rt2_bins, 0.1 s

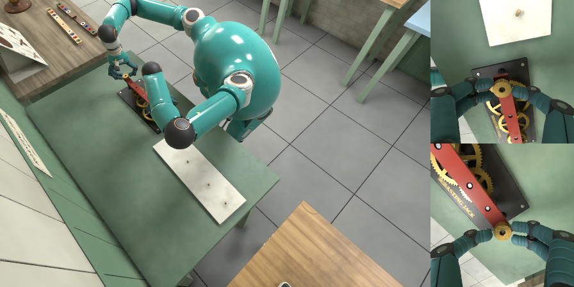R 469 -186 87, 0 1 -100, 98 -20 0, 27, tips 0 -23 129, 12 21 131, -12 21 130. L 365 88 87, 1 -1 -100, 100 9 1, 28, tips 0 23 129, 12 -22 131, -12 -22 131. Base. Camera 412 799 956, -19 -47 -86, -92 39 0

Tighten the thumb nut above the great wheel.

0 128 128 128 128 128 168 201 128 128 128 128 128 128 128 128 128 128 128 129 128 128 171 199 128 128 128 128 128 128 128 128 128 128 128 128
